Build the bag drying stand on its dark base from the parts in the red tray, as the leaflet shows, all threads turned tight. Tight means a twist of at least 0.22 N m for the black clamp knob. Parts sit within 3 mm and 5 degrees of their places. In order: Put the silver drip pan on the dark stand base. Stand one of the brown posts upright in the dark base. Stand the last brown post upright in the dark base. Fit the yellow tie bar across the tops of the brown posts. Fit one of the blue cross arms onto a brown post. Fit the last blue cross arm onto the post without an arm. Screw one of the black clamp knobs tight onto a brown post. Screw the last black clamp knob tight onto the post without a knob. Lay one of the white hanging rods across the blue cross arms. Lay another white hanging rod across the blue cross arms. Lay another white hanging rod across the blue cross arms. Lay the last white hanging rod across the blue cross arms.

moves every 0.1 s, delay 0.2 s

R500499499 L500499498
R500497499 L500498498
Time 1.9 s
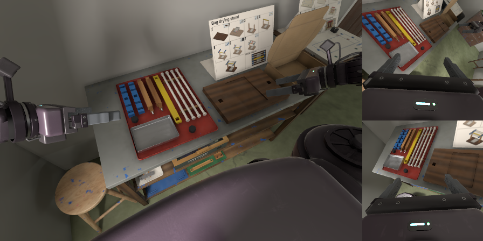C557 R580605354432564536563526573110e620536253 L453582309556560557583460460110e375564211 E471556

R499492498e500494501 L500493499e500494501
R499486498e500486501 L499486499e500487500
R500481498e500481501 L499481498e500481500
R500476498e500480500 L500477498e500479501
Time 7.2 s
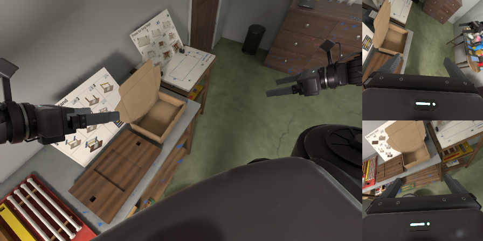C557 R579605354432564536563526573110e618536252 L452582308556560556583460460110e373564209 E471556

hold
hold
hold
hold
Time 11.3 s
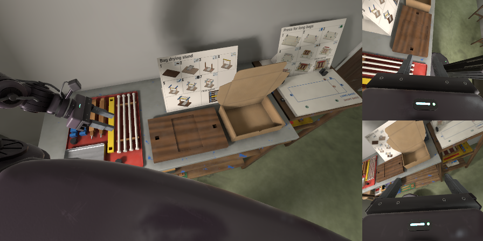C561 R644604260479564574596526505110e599535161 L430636321567574506525485404043e376528260 E517560

L449533499503501503493
L449534500503502503500
L449535500503502504495
L451536500503501504500
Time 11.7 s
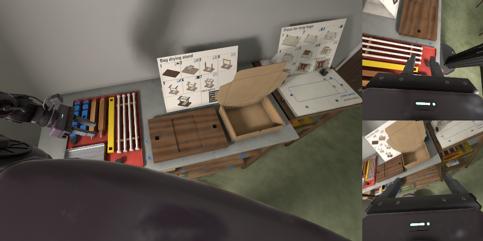C561 R644604260479564574596526505110e599535161 L410649321564576507524489403035e376533266 E517560

L452537500503501504500
L454540500503502504500
L457541501503502504500
L463541501503501504500
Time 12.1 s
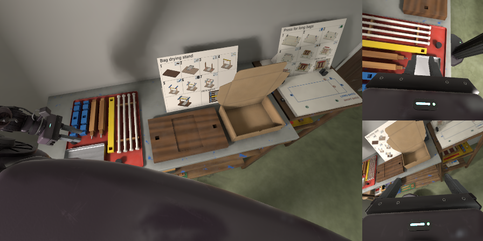C561 R644604260479564574596526505110e599535161 L388666321560579509521495402030e376546274 E517560

L471538501503501503500
L481530501502501502500
L490521500501500502500
L496510500
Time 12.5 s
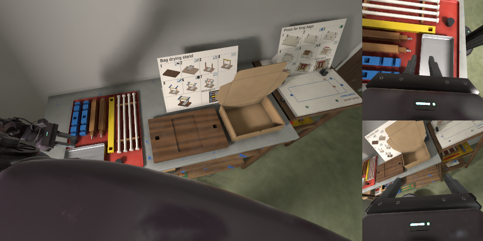C561 R644604260479564574596526505110e600535161 L375683321558581510519499402030e379563279 E517560

hold
hold
hold
hold
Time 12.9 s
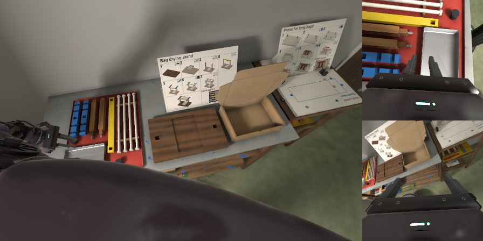C561 R644604260479564574596526505110e599535161 L374685322557582511519499402030e379566280 E517560

hold
L500499499
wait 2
L504507500501500500500
L508514501
L509517501
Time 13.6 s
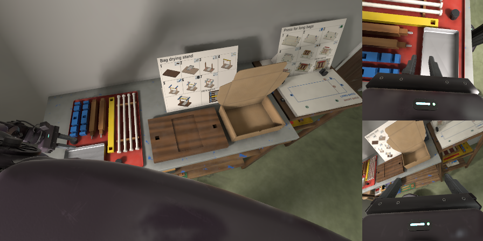C561 R644604260479564574596526505110e599535161 L375688322557582511519500402030e380567280 E517560

L509516501
L508514501
L506513501
L505511500
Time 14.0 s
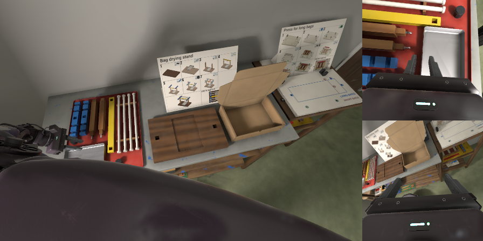C561 R644604260479564574596526505110e599535161 L379695323557582511519500402030e382573281 E517560

L505510499
L503505499
hold
hold
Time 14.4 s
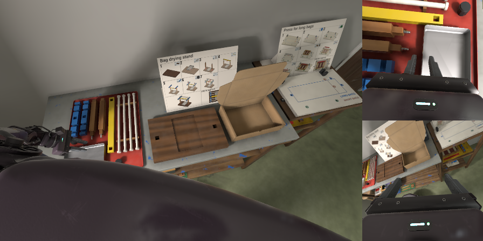C561 R644604260479564574596526505110e599535161 L381698323557582511519500402030e384578282 E517560

L500500499500500501470
hold
hold
hold
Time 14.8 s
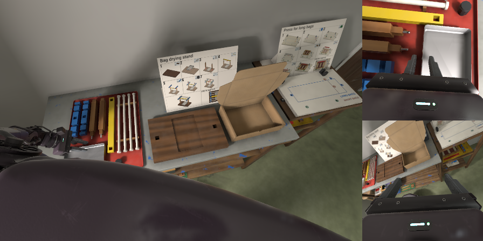C561 R644604260479564574596526505110e599535161 L381698323556582511519500402030e384577282 E517560

hold
hold
hold
hold
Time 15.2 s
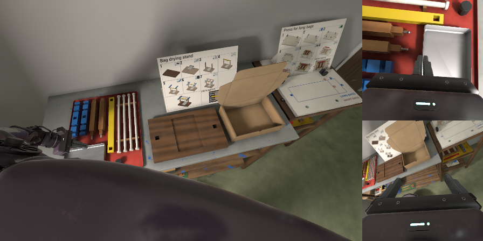C561 R644604260479564574596526505110e599535161 L381698323556582511519500402003e384577282 E517560

L500498499
L500490499
L500481499
L499474499
L500470499
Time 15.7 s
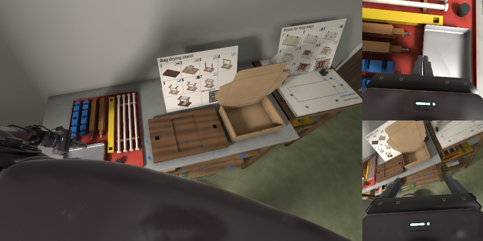C561 R644604260479564574596526505110e599535161 L381694323556582512519501402003e382572281 E517560

L500474499
L500481499500500499500
L501490499
hold
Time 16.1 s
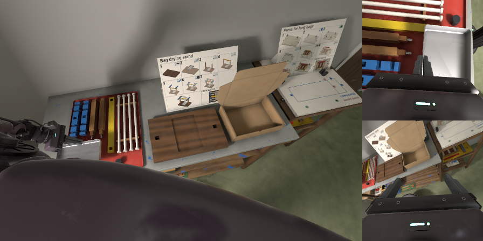C561 R644604260479564574596526505110e599535161 L380683323556582512520501402003e378562280 E517560

hold
hold
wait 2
L508494500499496501500
L518488502498492502500
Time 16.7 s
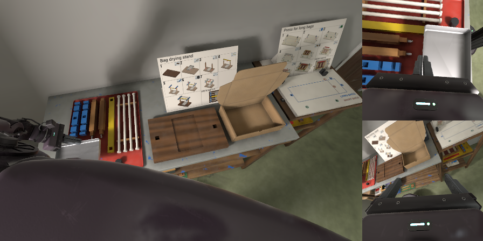C561 R644604260479564574596526505110e599535161 L381683323556582512519501402003e378561279 E517560

L531485504497488504500
L542486505496483504500
L549488507496480504500
L553491507497479504500
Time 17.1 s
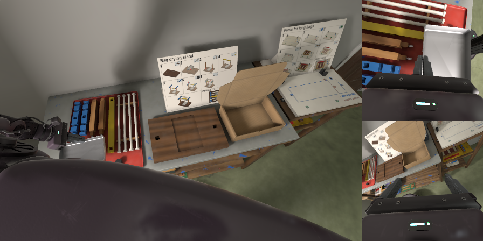C561 R644604260479564574596526505110e600535161 L391679325550585517534499406003e376551276 E517560

L555494507498479503500
L555496508498478503500
L555498508498478503500
L555500507499478502500
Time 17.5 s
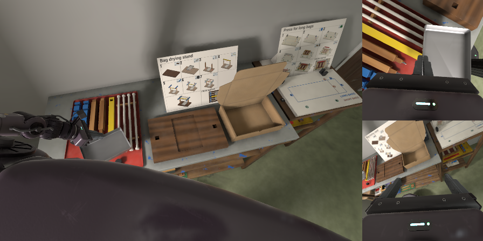C561 R644604260479564574596526505110e599535161 L414676329537588528563498422003e376548275 E517560

L554500508500478501500
L553501507501478501500
L553503507502478501500e518538526
L553504508503478501500e525541531
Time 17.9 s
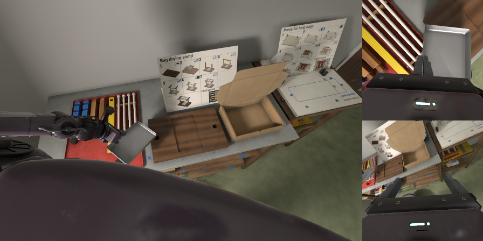C561 R644604260479564574596526505110e599535161 L439676333523590538586499448003e378560281 E517560

L553505508503478500500
L552507506503478499500
L552509507505478499500
L551511507506478499500
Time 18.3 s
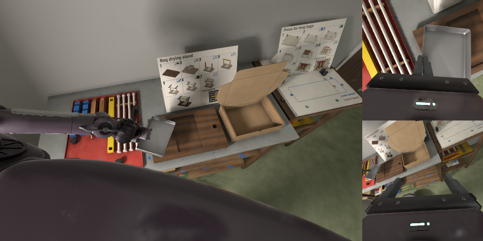C561 R644604260479564574596526505110e599535161 L463678336508588547598502480003e391579294 E517560

L545513505505480498500
L538514504505483498500
L526513503504489499500
L516510502503493499500
